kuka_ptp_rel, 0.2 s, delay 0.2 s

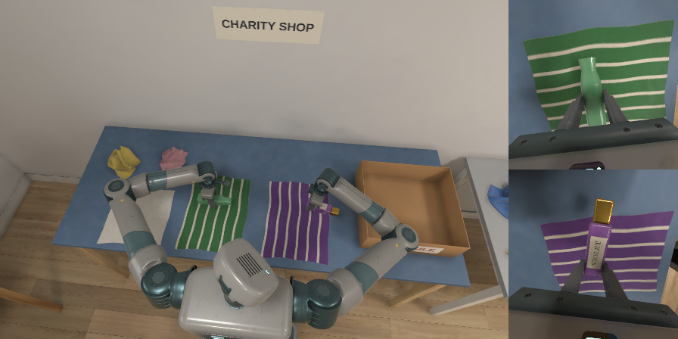R joints 62 50 -61 116 77 -95 -15, 554 -244 932, 6 13 -99, -97 26 -2, 40. L joints 78 44 -89 113 -101 87 -21, 548 211 892, 0 1 -100, -100 0 0, 45. Torso joints 732. Base. Camera -100 -79 2245, 53 7 -85, 11 -99 -2

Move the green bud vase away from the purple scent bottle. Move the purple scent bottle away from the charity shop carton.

R: PTP_REL {A1 3.89, A2 -2.21, A3 -4.94, A4 -1.76, A5 1.18, A6 0.30, A7 -2.11}
R: GRIP(35.4)
L: PTP_REL {A1 0.07, A2 0.01, A3 0.04, A4 0.04, A5 0.08, A6 0.07, A7 0.03}
L: GRIP(41.0)
SET_torso({t1 -0.8})
